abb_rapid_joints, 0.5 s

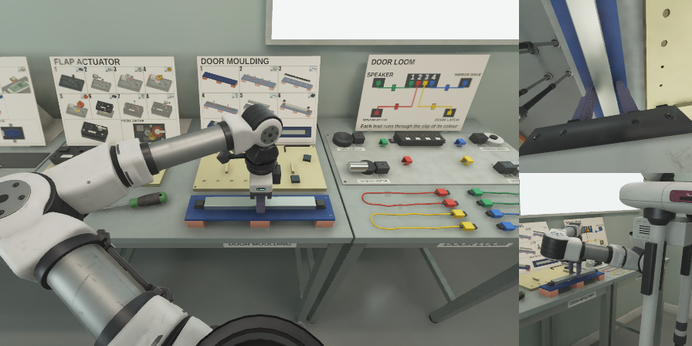R joints -63 100 83 125 77 91 28, 627 -1 47, -1 0 -100, 100 1 -1, 38. Torso joints 587. Base. Head 0 44. Camera 252 0 509, 72 0 -69, 0 -100 0
MoveAbsJ [-63.5,99.9,82.5,124.9,77.4,90.6,27.5], vmax, fine, tool0;
g_MoveTo 38.4;
Set_torso [587.4];
Set_base [0.0,0.0,0.0];
Set_head [0.3,44.0];

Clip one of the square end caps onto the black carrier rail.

MoveAbsJ [-56.5,100.0,80.3,118.1,76.3,94.1,48.1], vmax, fine, tool0;
g_MoveTo 35.4;
Set_base [-0.2,0.1,0.0];
